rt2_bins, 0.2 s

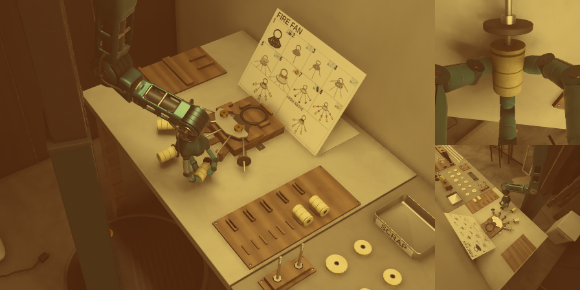R 225 -92 46, 18 -17 -97, 26 -94 21, 34, tips 0 -25 152, 22 13 153, -22 13 152. Base. Camera -49 -1200 1324, 20 67 -71, 96 -27 1

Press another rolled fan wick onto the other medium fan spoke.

0 130 131 128 128 128 128 222 128 128 128 128 128 128 128 128 128 128 128 128
